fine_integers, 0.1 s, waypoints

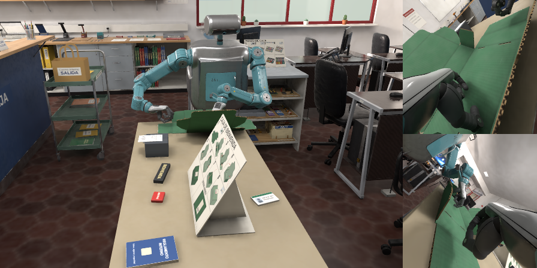R 374 -352 36, 37 47 -80, 25 78 57, 0, tips 17 40 105, 20 50 106, 7 44 63. L 388 -88 -1, -1 0 -100, -84 55 0, 28, tips 16 -17 106, 16 -77 107, 6 -43 74. Base. Camera 2173 -489 715, -91 16 -39, 18 98 0
37358,-35156,3555,5105,26834,8063,0,1731,3986,10460,1970,5028,10580,657,4403,6300,38770,-8792,-89,14875,-27576,9,2765,1642,-1732,10644,1606,-7673,10744,629,-4321,7406,0,0,0

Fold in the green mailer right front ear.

32690,-37265,2493,5602,26385,8713,0,1725,3799,10471,1975,5232,10686,655,4405,6180,38831,-8638,-1095,14675,-27556,-375,3394,1654,-1731,10642,1403,-8872,11160,629,-4321,7416,-40,-61,9
